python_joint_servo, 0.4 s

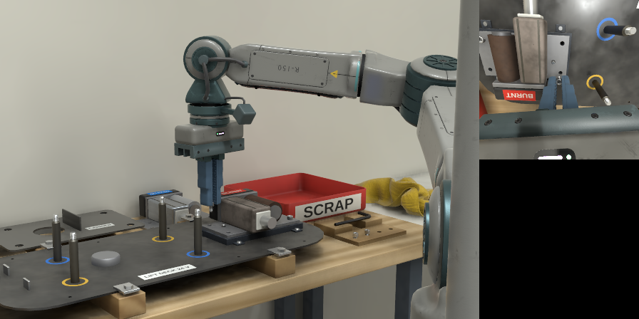R joints 41 74 97 92 107 -96 -143, 598 41 895, -1 0 -100, -27 96 0, 8. Torso joints 410. Camera -495 608 1192, 85 -49 -19, -49 -87 0
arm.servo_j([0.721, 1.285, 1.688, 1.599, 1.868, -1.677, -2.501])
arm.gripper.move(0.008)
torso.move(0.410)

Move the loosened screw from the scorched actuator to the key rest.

arm.servo_j([0.845, 1.180, 1.682, 1.601, 1.971, -1.659, -1.839])
arm.gripper.move(0.000)
torso.move(0.411)
